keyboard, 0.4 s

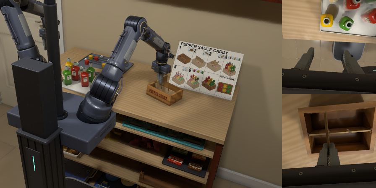R 177 856 1634, 3 100 5, 75 1 -67, 2. L -486 719 1689, 0 100 1, 91 0 -41, 66. Base. Camera 962, 4 50 86, 100 -7 0

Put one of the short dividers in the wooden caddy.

R> f3 w1 k2 j2 x2
